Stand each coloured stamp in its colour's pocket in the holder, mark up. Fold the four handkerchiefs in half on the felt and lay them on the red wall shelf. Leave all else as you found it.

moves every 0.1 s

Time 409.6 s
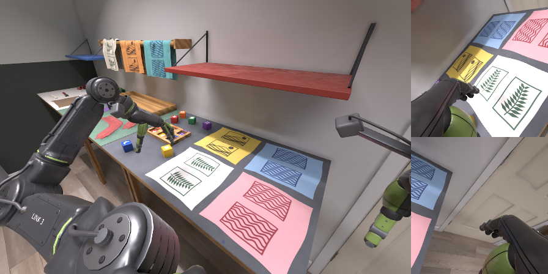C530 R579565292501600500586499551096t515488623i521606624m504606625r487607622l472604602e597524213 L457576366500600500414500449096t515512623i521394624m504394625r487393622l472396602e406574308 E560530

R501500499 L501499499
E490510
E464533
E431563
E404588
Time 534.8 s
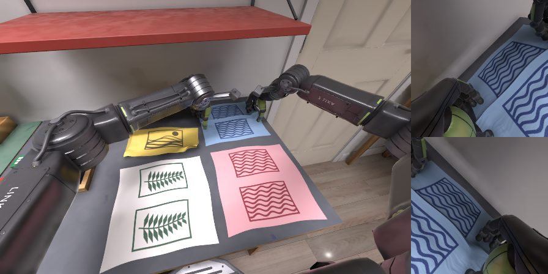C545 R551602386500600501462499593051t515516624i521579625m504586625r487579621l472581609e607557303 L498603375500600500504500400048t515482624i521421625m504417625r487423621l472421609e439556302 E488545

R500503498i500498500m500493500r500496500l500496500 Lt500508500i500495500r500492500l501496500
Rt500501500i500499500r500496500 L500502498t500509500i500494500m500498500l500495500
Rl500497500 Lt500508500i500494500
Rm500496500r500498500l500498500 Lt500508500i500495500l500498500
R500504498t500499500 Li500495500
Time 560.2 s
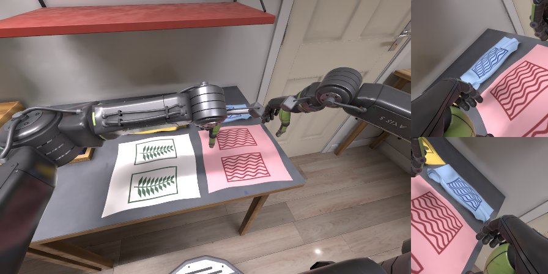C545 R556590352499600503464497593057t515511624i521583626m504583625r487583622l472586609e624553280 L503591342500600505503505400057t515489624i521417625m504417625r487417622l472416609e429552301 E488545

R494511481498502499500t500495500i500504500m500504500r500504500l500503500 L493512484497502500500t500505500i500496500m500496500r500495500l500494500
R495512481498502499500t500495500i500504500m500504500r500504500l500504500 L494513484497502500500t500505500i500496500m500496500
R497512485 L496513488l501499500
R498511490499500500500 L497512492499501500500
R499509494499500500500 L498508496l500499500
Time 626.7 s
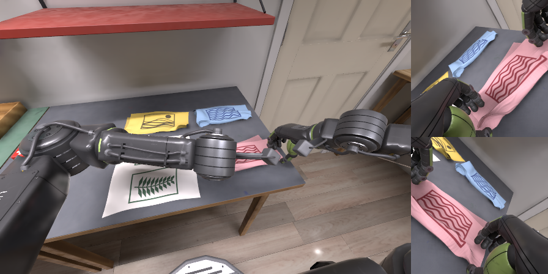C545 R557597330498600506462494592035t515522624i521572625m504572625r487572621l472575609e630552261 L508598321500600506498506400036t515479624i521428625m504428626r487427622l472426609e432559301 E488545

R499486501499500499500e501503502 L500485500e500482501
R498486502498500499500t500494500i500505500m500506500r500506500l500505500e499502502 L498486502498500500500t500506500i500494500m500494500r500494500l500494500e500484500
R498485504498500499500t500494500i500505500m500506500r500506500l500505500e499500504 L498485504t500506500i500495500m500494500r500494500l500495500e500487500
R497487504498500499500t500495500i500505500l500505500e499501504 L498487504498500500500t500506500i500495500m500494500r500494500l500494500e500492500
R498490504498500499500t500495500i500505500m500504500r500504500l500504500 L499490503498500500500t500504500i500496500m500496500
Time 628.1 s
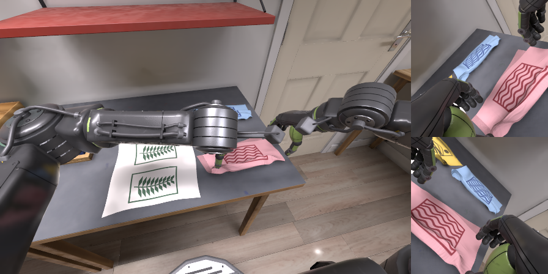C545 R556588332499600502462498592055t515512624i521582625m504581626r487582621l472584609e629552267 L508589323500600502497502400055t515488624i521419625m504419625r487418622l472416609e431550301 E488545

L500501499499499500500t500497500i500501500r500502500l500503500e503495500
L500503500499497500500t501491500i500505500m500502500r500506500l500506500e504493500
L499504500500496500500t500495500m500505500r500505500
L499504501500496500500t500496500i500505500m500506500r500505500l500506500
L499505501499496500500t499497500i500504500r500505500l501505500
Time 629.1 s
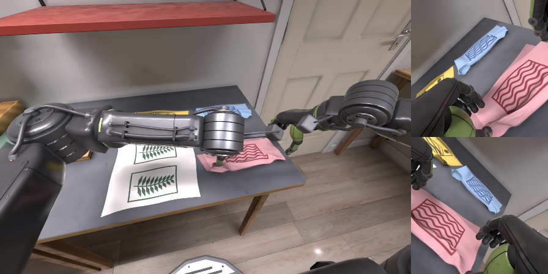C545 R556587332499600502462498592055t515512624i521582625m504581626r487582621l472584609e629552267 L508594324500600501511501401031t515476624i521430625m504431625r487433622l472431609e434550302 E488545

L499505500499496500500t500496500i500504500m500504500e503500501
L499506500500497500500t500496500i500504500e505494500
Re500500499 L499506500500497500500t500493499r500503500l500503500e503493500
L499506499500498500500t500498500r500500499l501500500e504495500
L499504500t500493498i500503499m500502499r500504500l500504500
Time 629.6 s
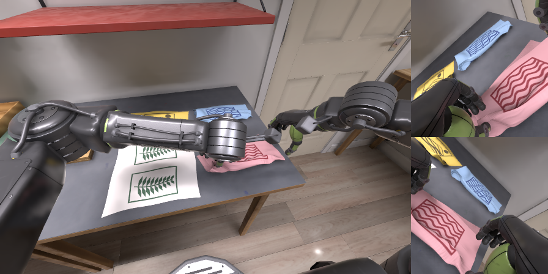C545 R556588332499600502462498592055t515512624i521582625m504581626r487582621l472584609e629552267 L508598325500600500516500401021t515470624i521435625m504434625r487435621l473433609e435548302 E488545

L499508499t500502500i500500501m500501500r500498500l500498500
L499506499
L499505499t500504501i500499501m500499501
hold
L500500499
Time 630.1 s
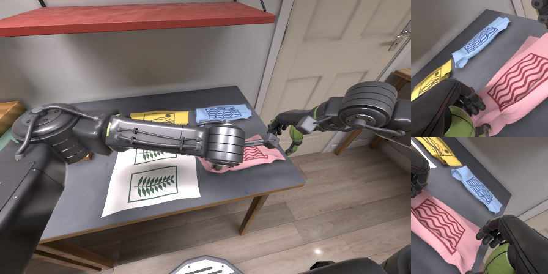C545 R556588332499600502462498592055t515512624i521582625m504581626r487582621l472584609e629552267 L508601325500600500516500401022t515472624i521435626m504435625r487434622l472432609e435550302 E488545

hold
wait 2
L499500499
hold
L499501499
L499501499
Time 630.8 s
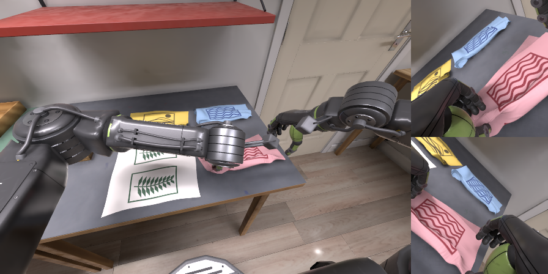C545 R556588332499600502462498592055t515512624i521582625m504581626r487582621l472584609e629552267 L508602325500600500516500401022t515472624i521435626m504434625r487434622l472432609e435550302 E488545

L499501499
L499501500
hold
hold
L499501499
hold
Lt500499500i500499499
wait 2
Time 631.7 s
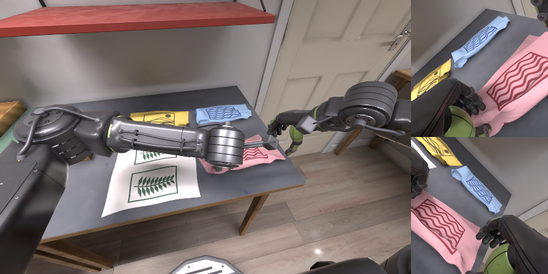C545 R556588332499600502462498592055t515512624i521582625m504581626r487582621l472584609e629552267 L508602325500600500516500401022t515472624i521435625m504435625r487434622l472432609e435551302 E488545

Lt499501500i500498500m500497500r500498500l500498500
L499500500t499502501i500498501
Lt499505500i500496501m500495500r500497500l500496500
Lm500495500
L499501499t499505500m500498500l500498500
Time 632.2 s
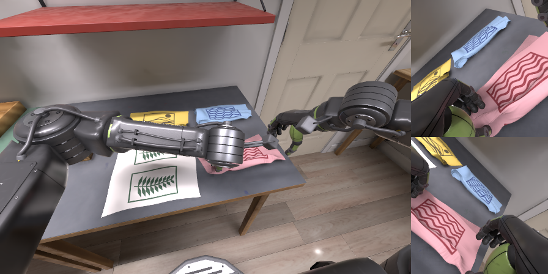C545 R556588332499600502462498592055t515512624i521582625m504581626r487582621l472584609e629552267 L508602325500600500516500401030t515475624i521431626m504430625r487431622l472428609e435551302 E488545

Lt500504500i500499500
Lt500506500i500496500m500498500r500497500l500498500
L499500499499500500500
Lt500508501i500493500m500496501r500496500l500496500
Li500494500m500496501
L499501499t501504500i500492500m500494501r500496500l500496500
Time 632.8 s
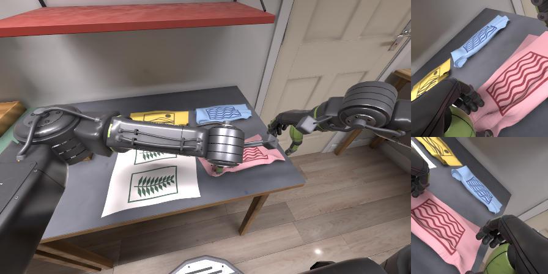C545 R556588332499600502462498592055t515512624i521582625m504581626r487582621l472584609e629552267 L508602325500600500516500401040t514482625i521426625m504428625r487426622l472424609e435551302 E488545

Li500494500m500493501
hold
L500500500m500494501
Lt500504500i500497500m500493500r500498500l500498500
Lt500502500i500499500m500493500
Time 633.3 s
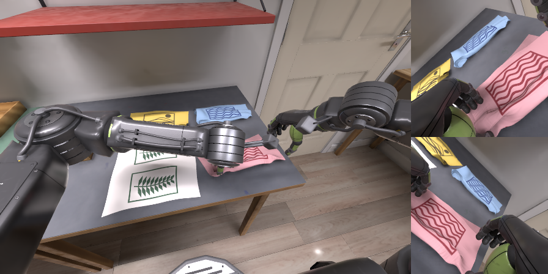C544 R556588332499600502462498592055t515512624i521582625m504581626r487582621l472584609e629552267 L508602325500600500516500401049t515485624i521420625m504422625r487423622l472421609e436551302 E488545

Lt500502500m500492500r500496500l500496500
L499501499
Lt500503500i500497500m501493500r500496500l501496500
L499500499
Lt500505500i500495500m500493501r500496500l501497500
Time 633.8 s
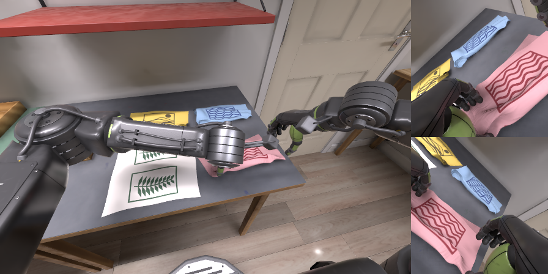C544 R556588332499600502462498592055t515512624i521582625m504581626r487582621l472584609e629552267 L508602325500600500516500401056t515488624i521418625m505414624r487418622l473416609e436551302 E488545

L499500500t500503500i500495500l500497500
Lt500504500i500493500m500494501r500496500l500498500
L499501500i500496500m500495501
Lt500504500m500493500r500496500l500498500
hold
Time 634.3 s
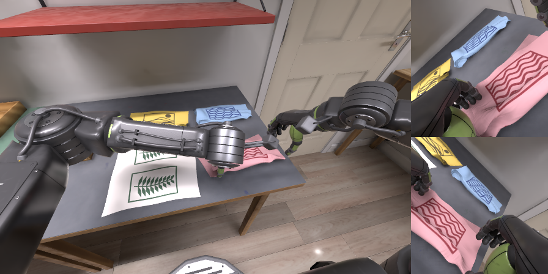C544 R556588332499600502462498592055t515512624i521582625m504581626r487582621l472584609e629552267 L508602325500600500516500401067t515493624i521411625m505411625r487413622l473412609e436551302 E488545

L499500500m499494501
L499500500l500498500
Lm499498501
Lm499499501
Lm499500501
L498499500
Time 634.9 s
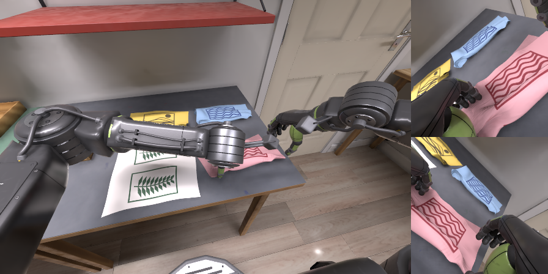C544 R556588332499600502462498592055t515512624i521582625m504581626r487582621l472584609e629552267 L508602325500600500516500401070t515495624i521411625m504409626r487411622l473411609e436551302 E488545

L498495499m500501500
R499500499 L498489499500501500500
R499500499 L497481499500502500500m500502499
R494500499 L492477499500503500500t500499500i500501500m500503500
R484500499499500500500 L482480499500503500500
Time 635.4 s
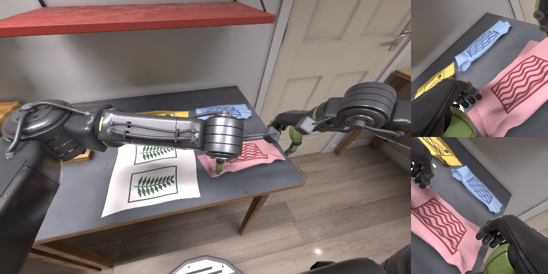C545 R555588332499600502462498592055t515512624i521582625m504581626r487582621l472584609e628552268 L506595325500600500513500401069t515495624i521411625m504411625r487411622l473411609e433547301 E488545

R472500499m500501500e490503530 L470487498500503500500t500497500i500502500m501500500r500501500l500499500
R460500500e482504542 L459493498t500499500i500501500m500501500
R453500500500500499500e475504550 L452497499500502500500t500497500i500502500r500502500l500501500
R451501499 L449500498500502500500t500499500m500503500l500501500
R450501499r500501500 L449499497500502500500t500498500i500502500m500501500r500502500l500501500e451501475
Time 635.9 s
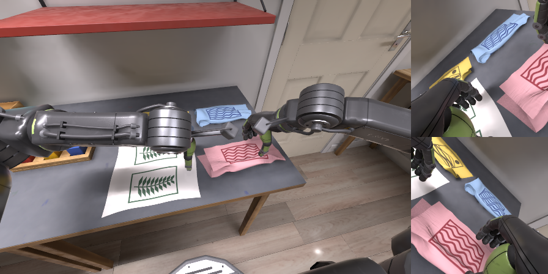C545 R535589332500600501462499592055t515512624i521582625m504582626r487582621l472584609e617555291 L484592324500600500509500400064t515492624i521414625m504413626r487413622l473412609e410547294 E488545

R451501499500501500500 L450499497500502500500m500502500e451499470
R451500499 L449499498500502500500t500498500i500502500m500501500r500502500l500502500
R451501498 L449499497499502500500t500493500i500504500m500502500
R451500498500500500500t500499500l500501500 L449499497500502500500t500498500i500501500m500501500r500502500
R452501498 L450500497500502500500m500502500
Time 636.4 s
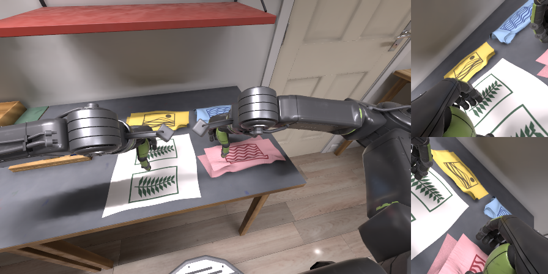C545 R508590332500600500463500593056t515511624i521582625m504582626r487583621l472585609e593557314 L457592322500600500505500400056t515487624i521417625m504415626r487415622l473414609e385549274 E488545

R455504499 L454501498i500500501m500502500l500501500
R461507499 L460505498500501501500i500501500
R469511498 L468510499i500501500
R477514498 L477514499e489506478
R485515499 L484514499500500500500e492503483
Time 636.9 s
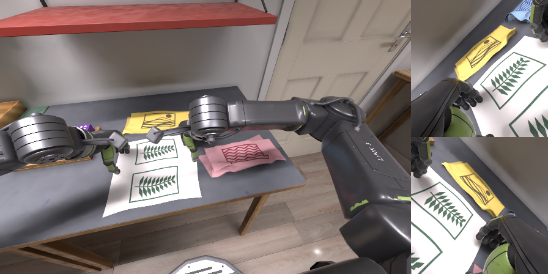C545 R489595332501600500463500593056t515511624i521582625m504582626r487583621l472585609e573559322 L438596322500600500503500400057t515489624i521418625m504417626r487416622l473415609e374552256 E488545

R491511499 L490511499
R495506499 L495506500
L499501500
hold
hold
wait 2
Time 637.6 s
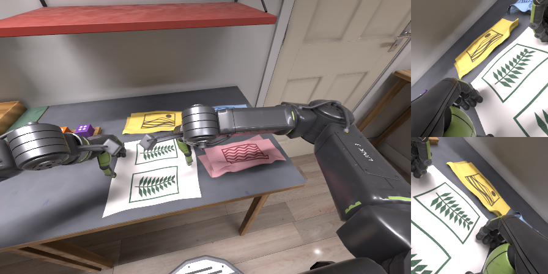C545 R485599332500600500463500593056t515511624i521582625m504582626r487583621l472585609e570561323 L433600322500600500503500400057t515489624i521418625m504417626r487416622l473415609e372553252 E488545

hold
R502499500 L503498500
hold
R502499499
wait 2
E506501
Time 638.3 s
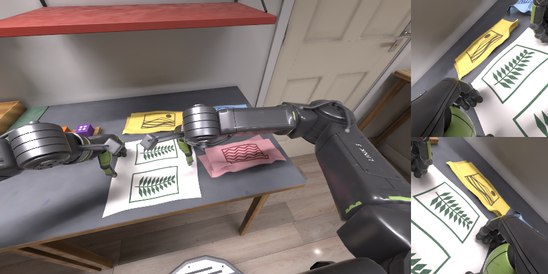C545 R486599332500600500463500593056t515511624i521582625m504582626r487583621l472585609e570561322 L434600322500600500503500400057t515489624i521418625m504417626r487416622l473415609e373553253 E488545

E528504
E556507
E577510
E577510
E556508
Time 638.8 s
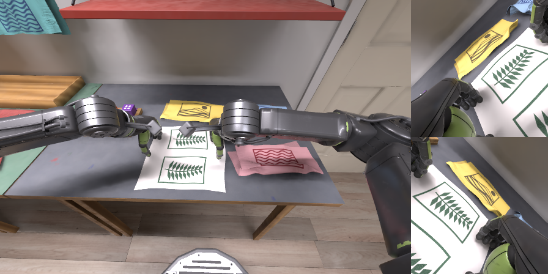C546 R510598333500600500485500599056t515511624i521582625m504582626r487583621l472585609e590560304 L457599335500600500480500402057t515489624i521418625m504417626r487416622l473415609e382553282 E502547

hold
hold
hold
hold
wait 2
R500501499500501500500 L500501498
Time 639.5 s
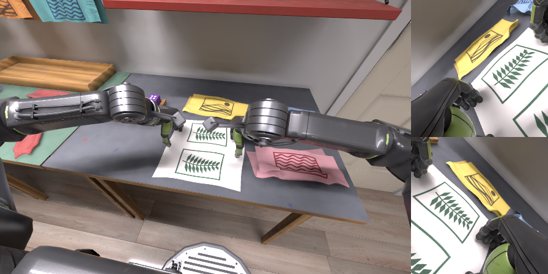C548 R525598331500600500500500600056t515511624i521582625m504582626r487583621l472585609e600560290 L473599341500600500466500406057t515489624i521418625m504417626r487416622l473415609e391552300 E510548

R500502499 L500503498
R501503499 L500504498501501500500
R501503498 L500503498
hold
R500500499 L501500499
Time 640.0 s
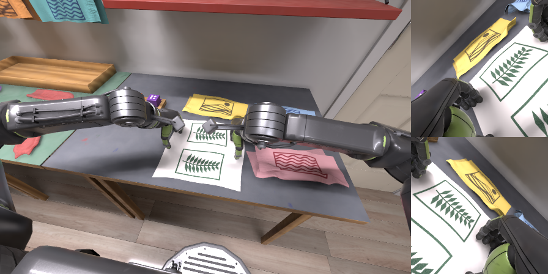C548 R525600331500600500501500600056t515511624i521582625m504582626r487583621l472585609e600561290 L473601340500600500465500406057t515489624i521418625m504417626r487416622l473415609e390553299 E510548

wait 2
R501499499
R501500499 L500500499
R501502499 L500501499
R500503499 L501502499
R500502499 L501502499
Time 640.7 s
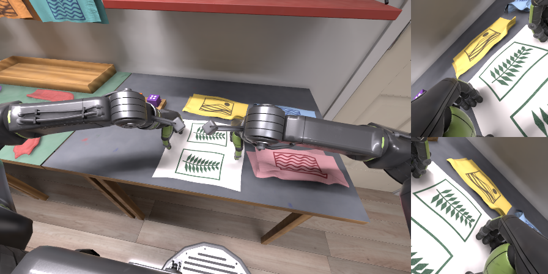C548 R525601331500600500501500600056t515511624i521582625m504582625r487583621l472585609e600561290 L473602341500600501465501406057t515489624i521418625m504417625r487416622l473415609e390553299 E510548

R501503499m500501500 L501503498
hold
Ri500501500
R501503499
Ri499501500 L500502499
Rm500502501 Lm501501500
hold
Ri500501500
Lt500501501
Rt500501501i500501500
Rt500502500i500499500m500501500r500495500l501495500 Lt500499500r500504500l500504500
Rt500506500i500497500m500499500r500494500l501493500 Lt500495500i500503500m500501500r500506500l500506500
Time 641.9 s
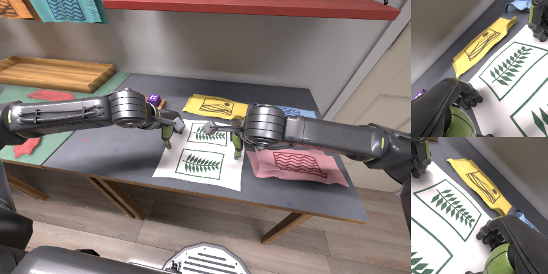C547 R525601331500600500501500600056t515511625i521583625m504582625r487582621l472584609e600562290 L473602341500600500465500406056t515488625i521418625m504417625r487417622l473416609e390554300 E510548

Rt500511499i500494500m500497500 Lt501489499i500506500m500502500
R501502499t501519498i500490500m500495500l500498500 Lt501480497i500510499m500505499r500503500
Rt502526495i500486498m500492499l500499500 Lt502472494i500513498m500508498r500502500l500501500
R501503499t502522495i500486498m500491499r500496500l500497500 Lt502476495i500511498m500509499r500505500l500504500
Rt499488502i500501500m500500501r500502500l500502500 Lt501491498i500507499m500508499r500507500l500506500
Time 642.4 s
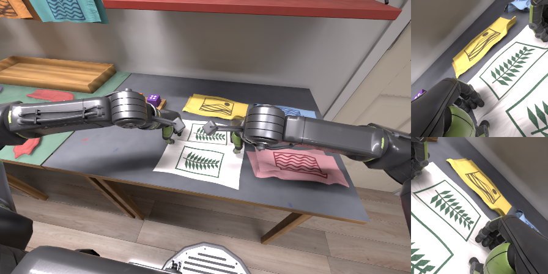C548 R525601331500600501501499600024t517535621i521574625m504575624r487576621l473578609e600562290 L473602341500600501465501406023t516464620i521429624m504424624r487423622l473422609e390554299 E510548

L500502498t500503502i500505500m500505501r500508500l500508500
R500499498500500500500i500505501m500504501 L500498498m500504501r500506500l500506500
R501499500t499489501i500504501m500504501 Lr500505500l500505500
Rt500491500i500501500 Lt500500501i500503500m500504500r500504500l500504500
Rm500501500 Lt500498500i500503500m500504500r500504500l500504500
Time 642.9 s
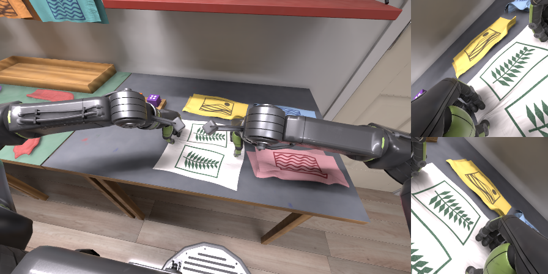C548 R525601331500600501501499600046t515517624i521579626m504578625r487579621l473581609e600561290 L473602341500600501465500406020t516467622i521434624m505430625r487433622l472431609e390554299 E510548

Rt500495500i500499500 Lt500497500
Rt500500501i500499500 Lt499499500r500503500l500503500
Rt500502500 Lt499501501m500502500
L501500499t499503501r500502500l500502500
Ri500499500r500496500l500496500 Lt500503501i500499501r500502500l500502500
R500501499t500506500i500496500m500498500r500494500l500494500 Lt500503501
Rt500508499i500495499 Lt500503501
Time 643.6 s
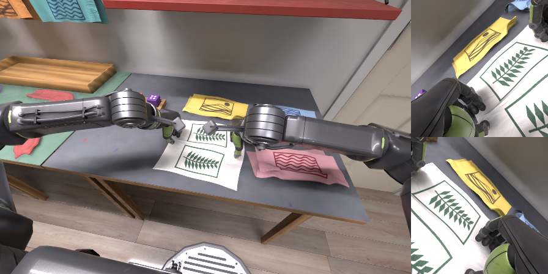C548 R525601331500600501501499600048t515514624i521578626m504578625r487576621l473577609e600562290 L473602341500600501465501406018t515467623i521436625m504433625r487439622l472437609e390554299 E510548

R501502499m500498500r500496500l500497500 Lr500501500l500501500
Rt501506500m500498500l500498500
R501502499t500503500i500499500m500498500r500497500l500497500
Rt500502500
Rt500501500
Rm500498500 Lt500502500
Ri500501500
R501503499t500501500
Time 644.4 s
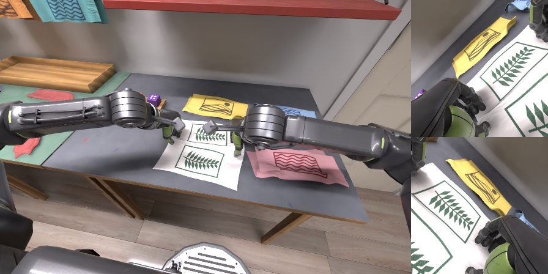C548 R525601332500600501501499600042t515518624i521574625m504576625r487570621l473572609e600562290 L473602341500600501465501406020t515469624i521436625m504434625r487440622l472438609e390554300 E510548

Rr500499500l500499500
Rt500501500
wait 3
Rr500502500l500502500
Rt500502500i500501500m500499500
R501502499t501508499i500498500m500498500l500501500
Rt501513498i500495499m500497499
Rt501516497i500493499m500496499
Rt501517497i500492499m500494499r500498500l500499500
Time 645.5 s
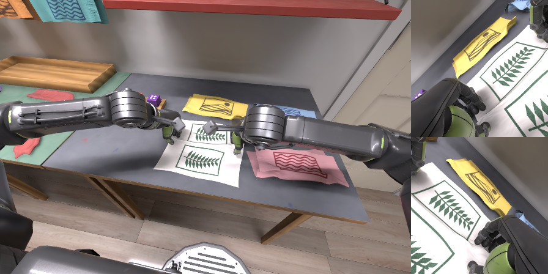C548 R525601332500600501501499600031t516527623i521570624m504575625r487571621l472573609e600562290 L473602341500600501465501406020t515470624i521436625m504434625r487440622l472438609e390554300 E510548

R500502498t501513497i500494499m500494499l500498500
Rt499490503i500504502m500497501r500502500l500502500
R500502497
R501499499500500500500t499486503 L501499499
Rt499490501i500505500m500497501
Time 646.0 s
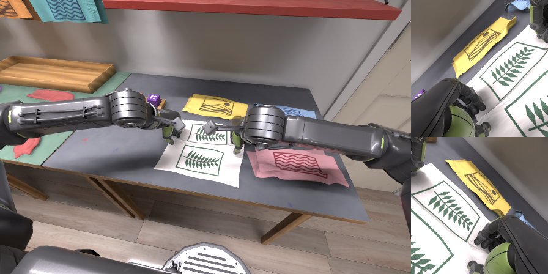C548 R525601332500600502501498600030t515526624i521571626m504572625r487572621l472574609e600562290 L473602341500600500465500406020t515470624i521436625m504434625r487440622l472438609e390554300 E510548

Rt499492501i500503500
Rt499492501m500499500
Ri500499500
Ri500499500
Rm500501500
Rt500494501 Lt500495499i500502500m500502500
Lt501489497i500505498m500504499
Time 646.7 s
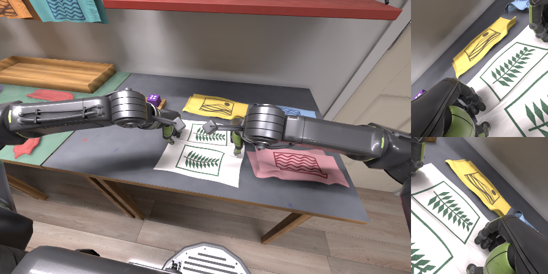C548 R525601332500600502501498600034t515522624i521572626m504572626r487573621l472574609e600561290 L473602341500600500465500406017t515468623i521437625m504435625r487440622l472438609e390554299 E510548

L500500499t502484496i500508498m500505499
Rt500494500 Lt501489497r500501500l500501500
L501500499t500496499i500502500
L501501499t499502501r500502500l500502500
Lt499504502i500499501r500502500
Lt499506502i500498501m500500501l500502500
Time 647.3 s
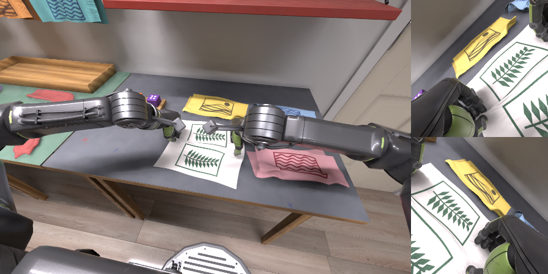C548 R525601332500600502501498600037t515520624i521572626m504572626r487573621l472574609e600562290 L473602341500600501465501406003t516459622i521442624m504439624r487441622l472440609e390554299 E510548

Rt500497501 Lr500502500
Rt500498501 Lt500502501i500499501l500502500
Lt501492498i500503500m500503500
Lt502482493i499509497m500505498
Rt500498500 Lt503476489i499513495m500508497r500501500
